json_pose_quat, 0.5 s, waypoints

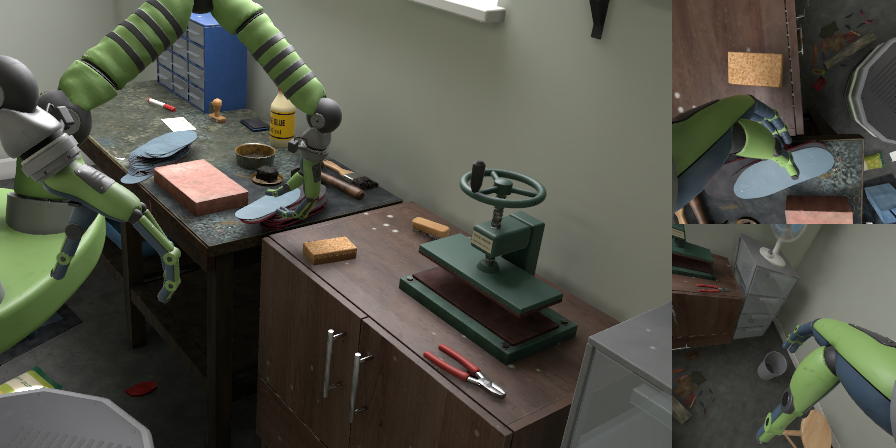R 448 -369 359, 0 0 -100, 100 0 0, 118, tips 15 -28 141, 23 110 144, 6 110 144. L 449 487 94, -73 25 -63, -61 19 77, 35, tips 15 -16 147, 23 -67 144, 6 -67 143. Camera 824 -1127 849, -13 89 -44, 98 17 7
{"right": {"position": [0.448, -0.369, 0.359], "rotation": [0.000, 0.707, 0.707, -0.001], "gripper": 0.118, "thumb": [0.015, -0.028, 0.141], "index": [0.023, 0.110, 0.144], "middle": [0.006, 0.110, 0.144]}, "left": {"position": [0.449, 0.487, 0.094], "rotation": [0.246, 0.534, -0.730, -0.350], "gripper": 0.035, "thumb": [0.015, -0.016, 0.147], "index": [0.023, -0.067, 0.144], "middle": [0.006, -0.067, 0.143]}}

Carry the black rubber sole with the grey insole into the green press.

{"right": {"position": [0.448, -0.369, 0.360], "rotation": [0.000, 0.707, 0.708, -0.001]}, "left": {"position": [0.448, 0.461, 0.085], "rotation": [0.231, 0.423, -0.766, -0.425], "gripper": 0.036, "index": [0.023, -0.066, 0.144]}}
